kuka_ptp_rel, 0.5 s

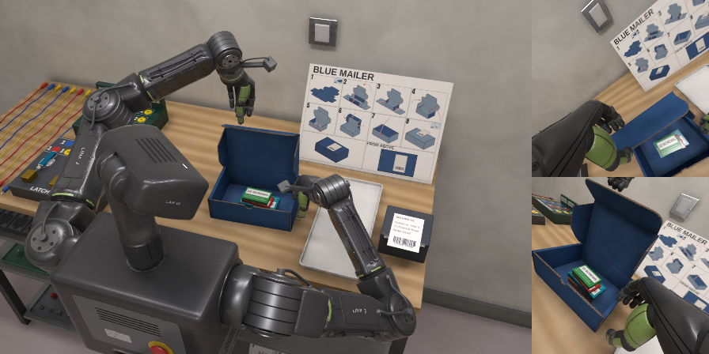R joints 36 41 -26 120 53 -79 31, 475 -149 934, 3 27 -96, 94 32 12, 52, tips 15 13 124, 22 79 125, 4 81 125, -13 81 122, -27 83 109. L joints 111 10 -84 62 84 -95 54, 564 25 1131, -23 -1 -97, -97 -5 23, 37, tips 15 -21 124, 21 -73 125, 4 -74 125, -12 -75 122, -27 -76 109. Torso joints 377. Base. Camera -419 -379 1868, 70 25 -67, 31 -95 -3

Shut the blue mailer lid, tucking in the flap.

R: GRIP(52.9)
R: SET_index({index_x -1.2, index_y 1.9, index_z 0.8})
L: PTP_REL {A1 -2.39, A2 -3.03, A3 -0.16, A4 -8.47, A5 0.00, A6 1.03, A7 -5.50}
L: GRIP(39.7)
L: SET_middle({middle_x 0.0, middle_y -1.0, middle_z -0.2})
